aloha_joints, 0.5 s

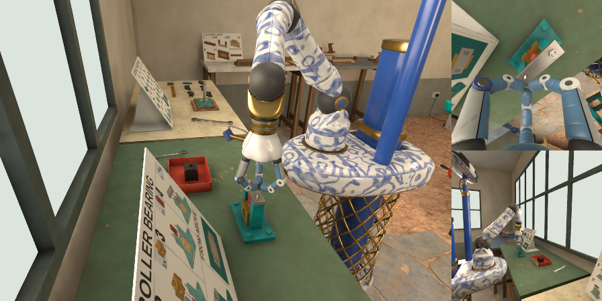R joints 4 39 61 99 -36 65 -124, 418 297 130, -1 1 -100, -98 -21 1, 8, tips 0 -12 132, 10 6 132, -11 6 132. Torso joints 532. Base. Camera 624 802 508, -21 -86 -46, -97 22 2
[0.062, 0.684, 1.059, 1.722, -0.636, 1.128, -2.165, 0.06, 0.000, -0.012, 0.132, 0.010, 0.006, 0.132, -0.011, 0.006, 0.132, 0.532, 0.000, 0.000, 0.000]

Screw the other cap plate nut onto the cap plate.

[0.059, 0.689, 1.053, 1.729, -0.642, 1.118, -2.164, 0.00, 0.000, -0.008, 0.129, 0.004, 0.002, 0.128, -0.005, 0.003, 0.127, 0.532, 0.000, 0.000, 0.000]
